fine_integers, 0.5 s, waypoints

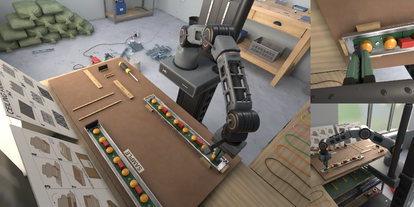R 397 504 91, 0 -1 -100, 0 -100 1, 4. Base. Camera 850 581 680, -50 -50 -71, -77 64 9
39710,50356,9060,31354,12,-12,382,0,0,0

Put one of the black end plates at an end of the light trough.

39531,53373,8146,31416,160,19,23,0,1,0
